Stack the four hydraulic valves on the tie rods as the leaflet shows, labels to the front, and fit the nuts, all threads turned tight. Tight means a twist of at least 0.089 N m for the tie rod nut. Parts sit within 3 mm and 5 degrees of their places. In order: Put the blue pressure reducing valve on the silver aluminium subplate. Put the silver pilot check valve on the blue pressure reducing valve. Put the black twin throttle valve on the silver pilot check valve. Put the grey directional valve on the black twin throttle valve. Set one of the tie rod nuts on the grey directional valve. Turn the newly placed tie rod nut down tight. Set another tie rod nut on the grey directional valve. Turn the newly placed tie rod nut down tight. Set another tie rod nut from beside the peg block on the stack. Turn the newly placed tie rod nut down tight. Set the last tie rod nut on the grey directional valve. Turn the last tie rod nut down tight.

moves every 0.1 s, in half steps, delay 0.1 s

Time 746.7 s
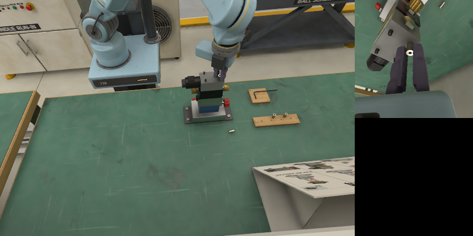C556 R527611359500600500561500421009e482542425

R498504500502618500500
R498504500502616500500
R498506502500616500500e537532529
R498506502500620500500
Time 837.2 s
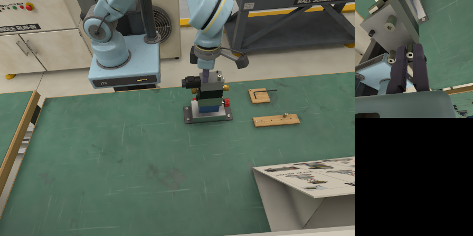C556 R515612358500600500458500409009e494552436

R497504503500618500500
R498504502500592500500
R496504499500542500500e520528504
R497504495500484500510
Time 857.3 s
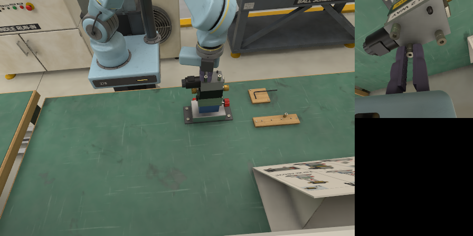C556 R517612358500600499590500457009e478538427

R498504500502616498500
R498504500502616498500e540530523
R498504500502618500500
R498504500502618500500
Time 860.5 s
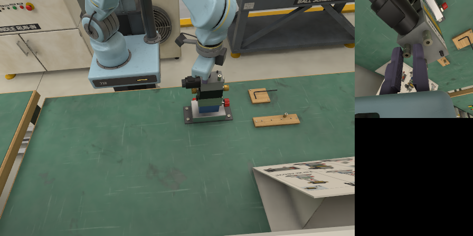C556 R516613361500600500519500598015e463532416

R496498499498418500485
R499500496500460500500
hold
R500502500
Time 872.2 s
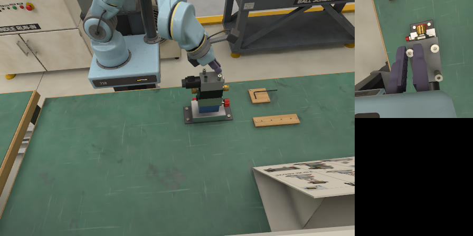C556 R526611366557582503506500400009e479537437

R502502498496464518500
R504500501491434531500
R502502500483416539500e517522461
R501502504475406542500
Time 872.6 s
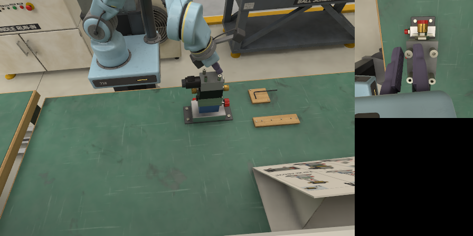C556 R527612366535592517547499412015e481540430

R503500505467402540500
R502500502460400532500
R503502505465398521500e504498521
R503500507476394509500
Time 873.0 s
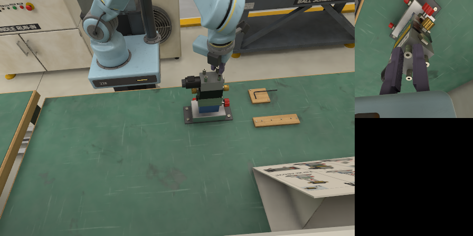C556 R527612367502600505595499469015e483541431

R501500506487392501500
R496498507494390499500
R498498508498390500500e473482484
R498498508498390500500e477486485
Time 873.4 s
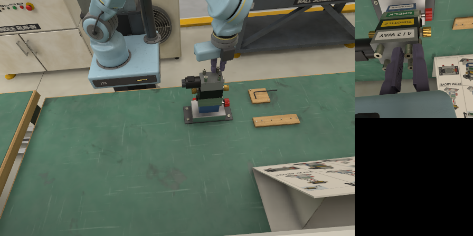C556 R527612368500600500592500540015e477537428

R497500505498390500500
R493500505498390500500
R493500503500390500500
R491500502500390500500
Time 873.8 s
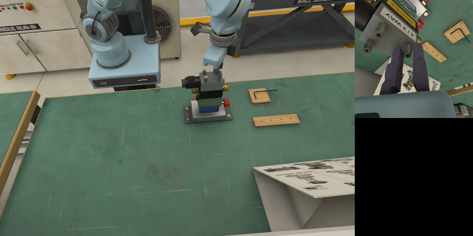C556 R526612369500600500531500595015e471534423

R492498498498390500500
R492498498498388500485e481492484
R497500497498418500500
R501500496500464500500
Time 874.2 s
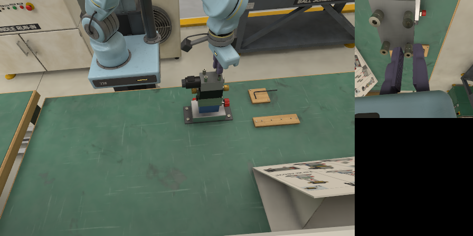C556 R525612369500600500451500587012e466532419

R502500500
hold
hold
R503500503500548500500
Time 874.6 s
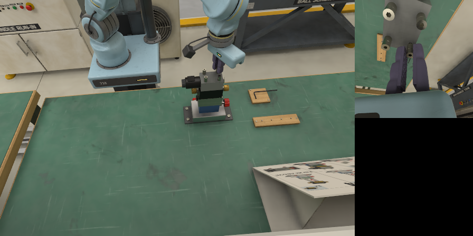C556 R525612368500600500444500583009e467532419

R505500503500594500500
R506500501502610500500
R506500501502610500500e525510524
R506502499500612500500
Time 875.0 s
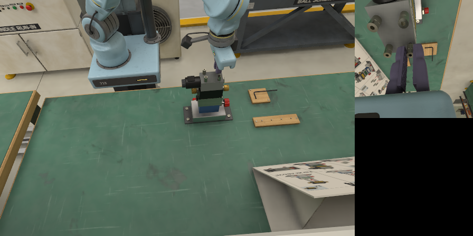C556 R525612369500600500507500600009e471534423

R506502499500612500500
R505502497502614500500
R505502497502616500500e531516525
R503502497502616498500
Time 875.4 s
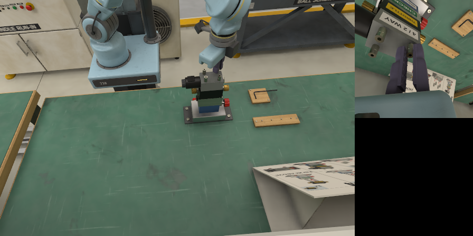C556 R526611368500600500580500560009e476536428

R503502497502618500500
R501502496502616500500e535524526
R499502496502616500500
R499504496500618500500
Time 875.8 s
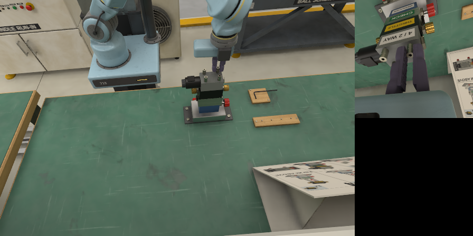C556 R527611367500600500597500477009e483541434

R497504495500618500500e537532527
R497504497502616500500
R495504497502616500500
R494504499500616500500e542542525
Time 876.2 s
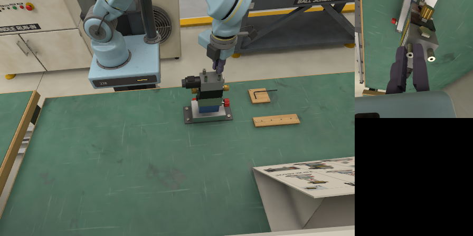C556 R526611367500600500533500406009e491548439

R494504499500618500500
R494504501500616500500
R494504501500614500500e542556522
R495506503502616500500
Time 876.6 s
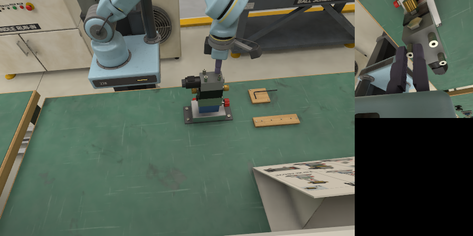C556 R525611367500600500457500410009e500558444

R495506503502616500500
R496504501500582500500
R494504499500532502510
R495504497500472502506
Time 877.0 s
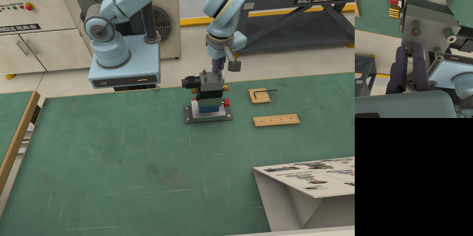C556 R524611367500600500409500458010e505566446

R499504494500416500500
R503500495498390498500
R507498495498384498500
R509498498498382500500e463452480
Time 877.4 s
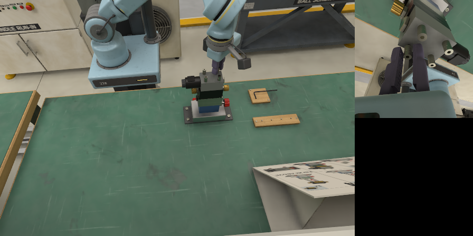C556 R524612366500600500452500413015e498556443

R509498498498384500500e466458478
R508498502500382500500e464458476
R507498504500384500500e462462475
R507498504498382500500e462464475
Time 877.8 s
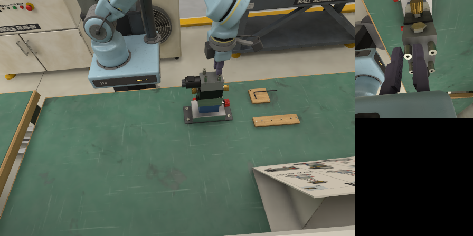C556 R526612366500600500538500407015e490547438

R505498505498382500500e462468475
R505498507500382500500
R503500507500384500500
R501500506498382500500
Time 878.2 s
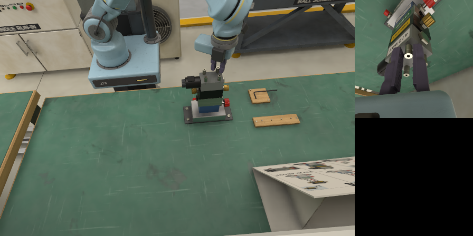C556 R527612367500600501598500483015e482540432

R498500508498382500500e471478481
R498500508498384500500
R496500507498384500500
R494498507498384500500
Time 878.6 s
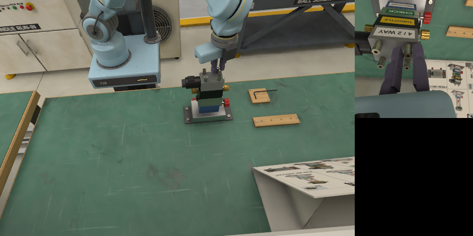C556 R527612369500600500582500557015e475536427

R495498505498386500500
R493500503498388502500e478490481
R492500500498390502500
R494498501500390500500
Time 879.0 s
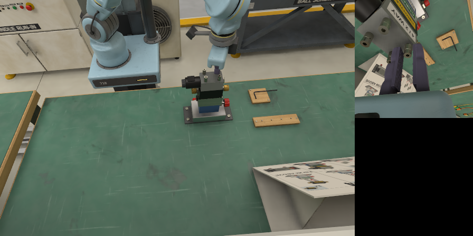C556 R526612370500600500499500600015e469533422

R492498498500390500500
R495500497500410500484
R499500496500450500500
R501500494e504502501
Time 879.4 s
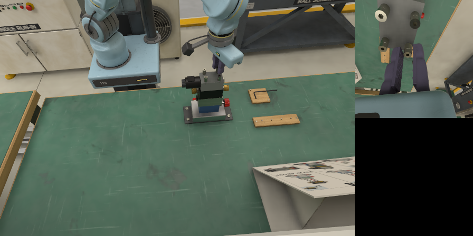C556 R524612369500600500442500581013e465532418

hold
hold
hold
hold
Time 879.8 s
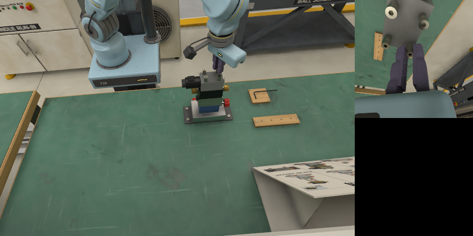C556 R525612369500600500440500580009e466532419

R502502502500546500500
R503502503500592500500
R504502501502608500500
R504502501502610500500e524508524
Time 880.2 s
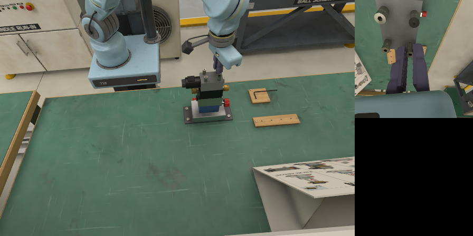C556 R525612369500600500480500598009e469533421

R504502501500610500500
R504502499502612500500
R504502499502616500500
R502502498502616500500e531516527
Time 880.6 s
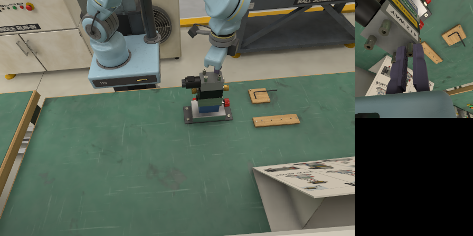C556 R526612368500600500569500573009e474535426

R503502497502618500500
R501502496502618500500
R501504496502618500500
R501504496502618500500e537526527
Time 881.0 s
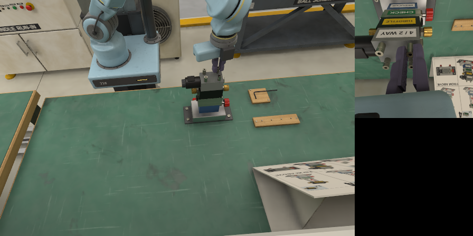C556 R527611367500600500600500503009e481539432

R498504498502616500500
R498504498502618500500
R497504497502620500500e541536527
R497504497502618500500
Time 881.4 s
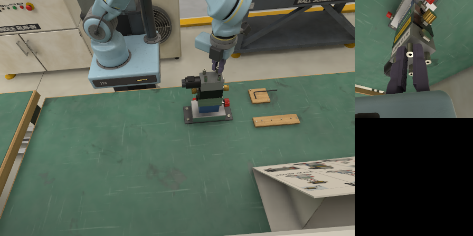C556 R526611367500600500565500424009e489545437

R496504499500616500500
R496504499500618500500
R496506501500618500500e544552524
R496506501500618500500
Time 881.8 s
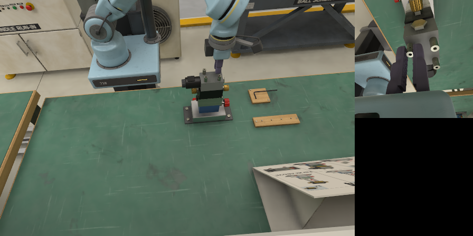C556 R525611367500600500470500405009e497555443

R496506501500616500500
R498506502500618500500
R496506501500586500500
R494506499500540500510
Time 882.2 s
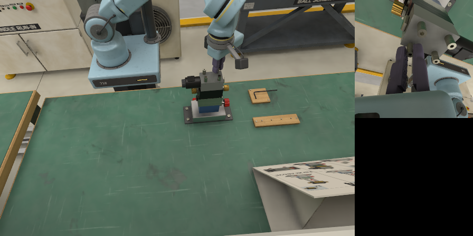C556 R524611367500600500413500450009e504565446

R495506495500478500506
R499504494500422500500e480468489
R505498495498390500500
R507498495498384500500
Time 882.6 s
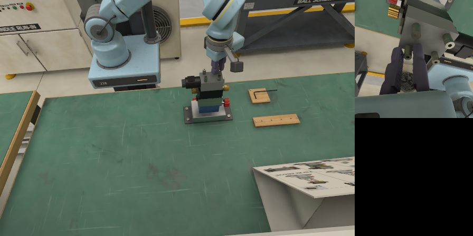C556 R524612366500600500441500420015e501559444

R507498495500384500500
R507498497500382500500
R508500502498382500500e464460478
R507498504498382500500e465464480
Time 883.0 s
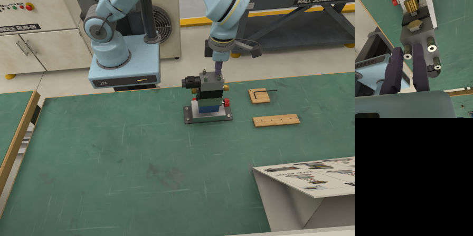C556 R526612366500600500514500401015e492549439

R507498504500382500500e464466476
R505498505500382500500e465468474
R505500507500384500500
R504500509498384500500
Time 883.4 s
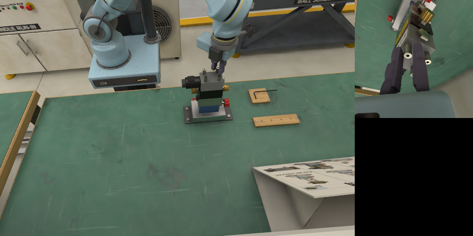C556 R527612367500600500586500449015e484542433

R501498506498382500500
R498498508500382500500
R498500508500382500500e472482479
R496500507498382500500e475484484
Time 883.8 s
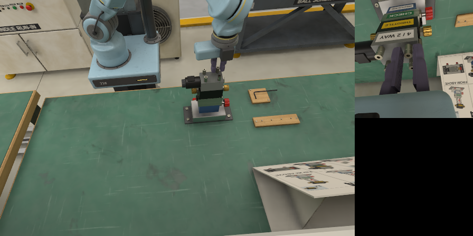C556 R527612368500600500593500536015e477537428

R496500507498384500500
R493500503498386500500
R493500503500388500500
R493498503500390500500
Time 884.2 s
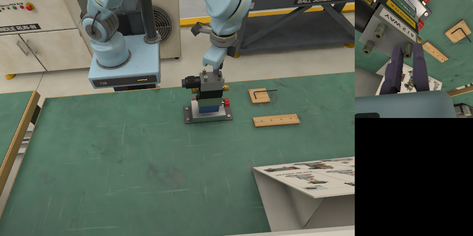C556 R526612369500600500532500595015e471534423

R492498500498390500500
R492500498498390500500e481494484
R495500497498406500485
R499500496500448500500
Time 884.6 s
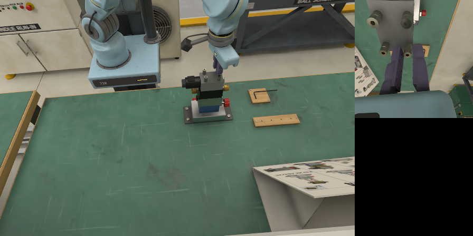C556 R525612369500600500452500588015e466532419

R501500496
R500500498
R500500500
hold
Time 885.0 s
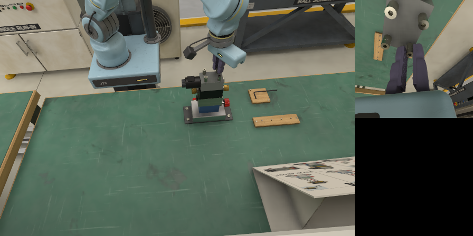C556 R525612369500600500440500580009e466532418

hold
hold
hold
R502500500500544500500
R503500503500590500500
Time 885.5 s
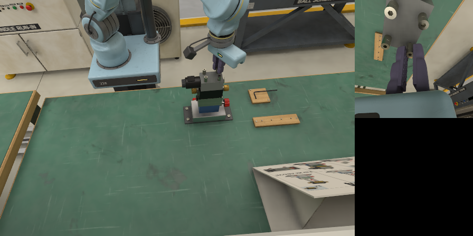C556 R525612369500600500451500587009e467533419

R504500501500608500500
R504500501502610500500e525508526
R504502501502612500500
R504502499502612500500
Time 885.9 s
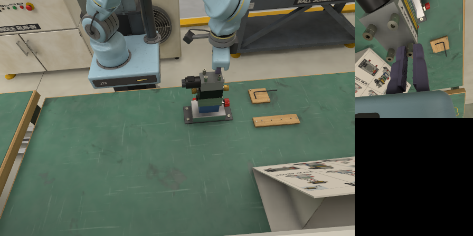C556 R526612369500600500533500595009e471534424

R502502498502612500500
R502502498502614500500e529514525
R502502498502618500500
R500502498502618500500
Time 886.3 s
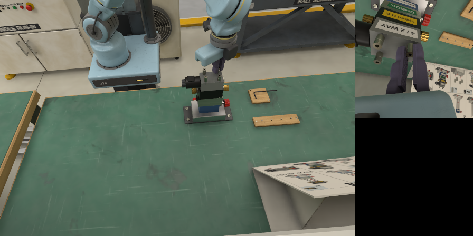C556 R527612368500600499593500536009e477537429

R500502498502618500500
R500502498502618500500e535526526
R498502498502618500500
R498504498502616500500
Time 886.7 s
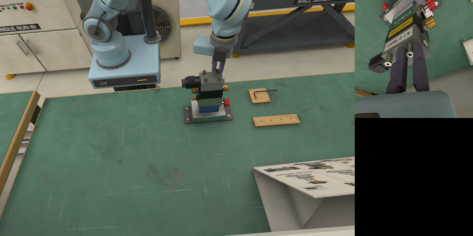C556 R526612367500600499586500450009e484542434

R497504497502618498500e539534527
R496504499502616498500
R496504499502618500500
R496504499502616500500
